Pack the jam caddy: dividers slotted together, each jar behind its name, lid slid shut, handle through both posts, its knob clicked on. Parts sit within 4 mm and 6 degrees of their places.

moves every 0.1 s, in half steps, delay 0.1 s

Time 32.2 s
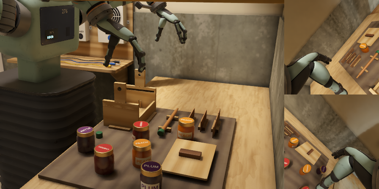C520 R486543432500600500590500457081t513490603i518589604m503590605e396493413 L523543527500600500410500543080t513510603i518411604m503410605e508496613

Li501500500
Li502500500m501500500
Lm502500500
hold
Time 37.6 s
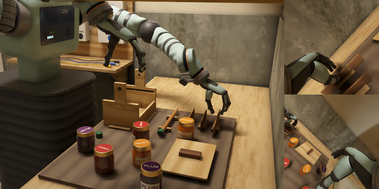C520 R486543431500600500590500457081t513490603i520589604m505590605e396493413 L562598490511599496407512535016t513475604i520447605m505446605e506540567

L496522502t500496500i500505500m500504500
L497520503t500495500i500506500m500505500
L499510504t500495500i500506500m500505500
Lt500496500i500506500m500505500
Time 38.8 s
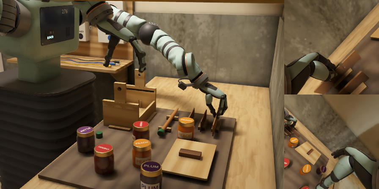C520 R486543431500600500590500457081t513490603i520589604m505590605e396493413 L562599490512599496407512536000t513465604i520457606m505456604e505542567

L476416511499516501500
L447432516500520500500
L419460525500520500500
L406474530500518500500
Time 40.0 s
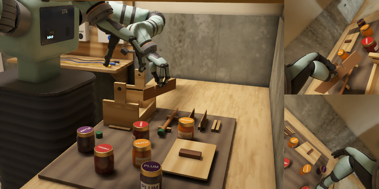C520 R486543432500600500590500457081t513490603i520589604m505590605e396493413 L511577503510599491428513568000t513465604i520457606m505456605e512533595

L417508527501508501500
L423518527501504501500
L432528526
L448538520500492500500
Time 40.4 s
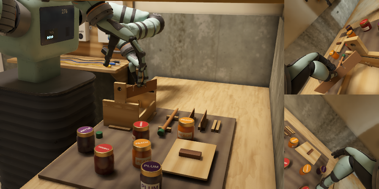C520 R486543432500600500590500457081t513490603i520589604m505590605e396493413 L494580509509599491432513572000t513465604i520457606m505456605e511536595

L464540513500484500500
L480532506501482501500
L493524504500484500500
L497512503500490500500
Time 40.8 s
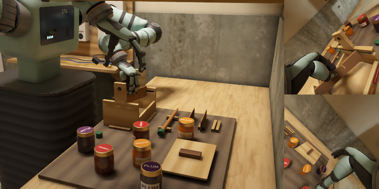C520 R486543432500600500590500457081t513490603i520589604m505590605e396493413 L487588511509599492424512564000t513465604i520457606m505456605e508545592

hold
hold
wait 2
L499498501499492499500
L499498501499484499500e495510487
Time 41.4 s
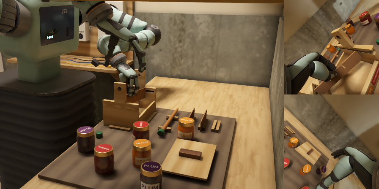C520 R486543432500600500590500457081t513490603i520589604m505590605e396493413 L487589511509599492423512562000t513465604i520457606m505456605e507548591

L499500501497478500500
L501500501496472499500
L500500500497470497500
L499500501499472499500e484528474
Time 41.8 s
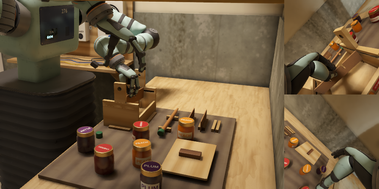C520 R486543432500600500590500457081t513490603i520589604m505590605e396493413 L487590511511599492413514548000t513465604i520457606m505456605e505552588

L499500501499478499500
L499500501499484499500
L500506503499490499500
L500512503
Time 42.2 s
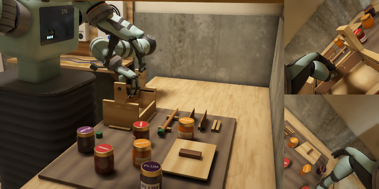C520 R486543431500600500590500457081t513490603i520589604m505590605e396493413 L488591511513599493407515532000t513465604i520457606m505456605e502558583

L497514503500500500500
L497516503
L499520501
L500524503t507464476
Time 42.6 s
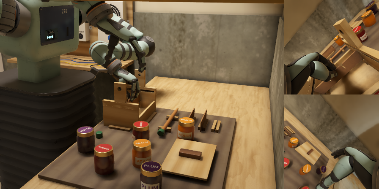C520 R486543432500600500590500457081t513490603i520589604m505590605e396493413 L488594511514599493406515531000t513465604i520457606m505456605e501559584

L500528503
L499526501
L497514503
hold
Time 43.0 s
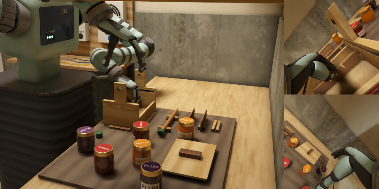C520 R486543432500600500590500457081t513490603i520589604m505590605e396493413 L488601511514599493406515531000t513465604i520457606m505456605e500560584

L499498501
L499498501
Lt505471484i495518491m498514492
Lt502489496i498506498m499505498
Lt500501500i500499500m500499500
Lt500501500i500499500
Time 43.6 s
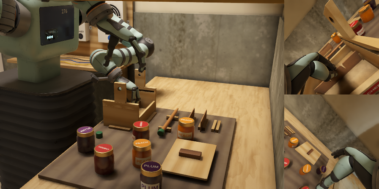C520 R486543432500600500590500457081t513490603i520589604m505590605e396493413 L488601511514599493406515531000t513466604i520456606m506456605e500560584

Lt500501499i501496500m500498499
Lt500501499i500496500
Lt500504499i501491500m500494500
Lt500509500i501486499m500492500
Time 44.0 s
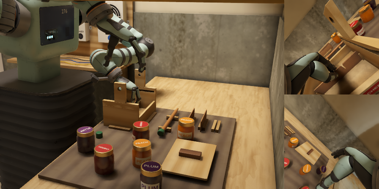C520 R486543431500600500590500457081t513490603i520589604m505590605e396493413 L488601511514599493406515531001t513469604i520456606m505454604e500560584

Lt500508501i500487499m500493501
Lt500504501i500494499
L499492501i499500500
L499472501i500502500e507490496
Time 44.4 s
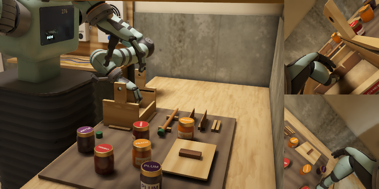C520 R486543432500600500590500457081t513490603i520589604m505590605e396493413 L488601511514599493406515531019t513477604i520443605m505446605e500561585

L501448501503500500500e508484491
L521438492508500497500i500501500e514474483
L545440482513502495500e519462477
L573462472515502495500
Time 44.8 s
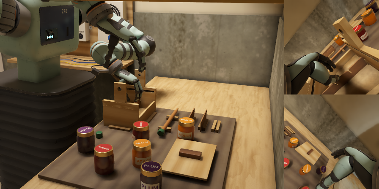C520 R486543432500600500590500457081t513490603i520589604m505590605e396493413 L490592510514599496406515531018t513476604i520445605m505446605e502557582

L592484466515502495500
L599494461515502495500
L602496461515502495500
L602496461514502494500
